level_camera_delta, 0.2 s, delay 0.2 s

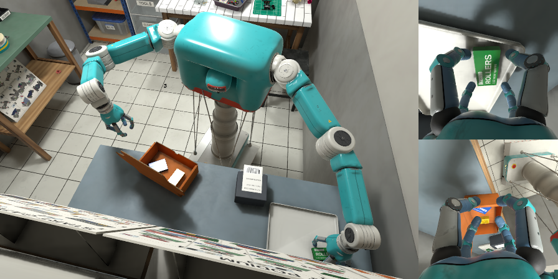R -359 791 571, 22 97 -3, 95 -21 21, 39, tips 0 -26 124, 27 0 123, 0 26 124, -27 0 124. L 403 940 123, -9 99 -8, 72 1 -69, 75, tips 0 44 123, 44 0 123, 0 -44 123, -44 0 123. Base. Camera 1747, -1 84 55, 100 2 0

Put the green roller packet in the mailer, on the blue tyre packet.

R500500500500500500499i500500500m500500500r500500500 L500509501500500500499t500500500i500500500m500500500r500500500 B500500500
